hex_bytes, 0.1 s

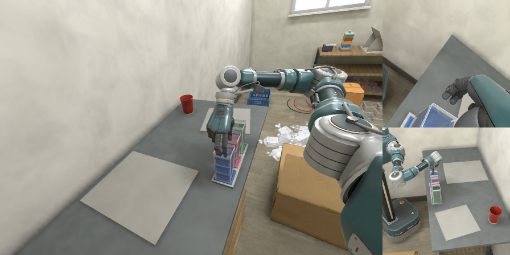R 68 400 462, 4 100 0, -44 2 -90, 70, tips 14 4 124, 24 88 125, 6 89 125, -10 41 64, -22 40 58. Base. Camera 577, -7 56 83, 99 13 0

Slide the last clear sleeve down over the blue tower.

88582874F80080080046D80C813800800800800800800800800800800800800800800800800
